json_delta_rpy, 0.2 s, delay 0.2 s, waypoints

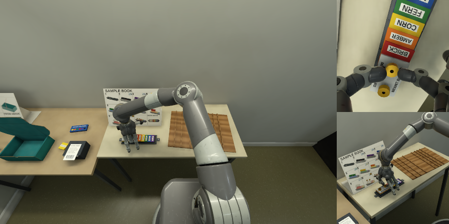R 502 421 54, 2 1 -100, -96 -26 -2, 17, tips 0 -22 158, 30 95 176, 0 18 160, -30 100 175. Base. Camera 17 157 895, 65 0 -76, 1 -100 0

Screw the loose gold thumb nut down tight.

{"arm": {"position": {"x": 0.9, "y": 1.7, "z": -1.3}, "rotation": {"roll": 0.0, "pitch": -0.1, "yaw": -50.6}, "grip": 0.01, "thumb": {"thumb_x": 0.0, "thumb_y": 5.8, "thumb_z": -2.1}, "index": {"index_x": 0.0, "index_y": 0.4, "index_z": -0.1}, "middle": {"middle_x": 0.0, "middle_y": -7.7, "middle_z": -3.0}, "ring": {"ring_x": 0.0, "ring_y": -0.2, "ring_z": 0.1}}, "base": {"forward": 0.1, "left": 0.0, "turn_left": 0.0}}
